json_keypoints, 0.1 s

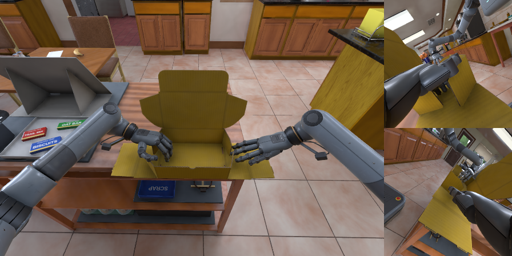R 495 -249 857, 0 13 -99, 4 99 13, 25, tips 56 104 74, 33 139 101, 6 153 101, -22 144 97. L 507 109 863, -25 -43 -87, 5 89 -46, 0, tips 80 -75 64, 25 -65 125, 6 -65 125, -14 -67 122. Base. Head 0 45. Camera 129 0 1398, 71 0 -71, 0 -100 0
{"right": {"points": [495.3, -265.5, 975.4, 494.4, -271.9, 853.5, 496.0, -227.1, 859.5], "thumb": [55.5, 104.2, 74.2], "index": [32.8, 138.8, 101.5], "middle": [5.6, 153.1, 101.3], "ring": [-21.8, 143.9, 97.1]}, "left": {"points": [536.7, 160.9, 967.1, 507.7, 117.7, 858.5, 506.7, 99.9, 867.7], "thumb": [79.7, -74.8, 63.7], "index": [25.2, -65.2, 124.6], "middle": [5.6, -65.2, 124.6], "ring": [-14.4, -67.1, 122.1]}, "base": [0.0, 0.0, 0.000], "head": [-0.001, 0.785]}

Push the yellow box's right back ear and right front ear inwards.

{"right": {"points": [497.5, -225.6, 972.6, 496.7, -232.9, 850.5, 498.4, -186.2, 856.8], "thumb": [57.4, 103.8, 74.2], "index": [32.8, 142.7, 97.5], "middle": [5.6, 152.7, 101.6], "ring": [-22.3, 143.9, 97.0]}, "left": {"points": [535.9, 160.5, 958.1, 506.5, 116.8, 849.8, 505.6, 99.1, 859.0], "thumb": [80.2, -77.3, 59.1], "index": [25.3, -65.1, 124.7], "middle": [5.6, -65.5, 124.5], "ring": [-14.4, -65.8, 121.4]}}
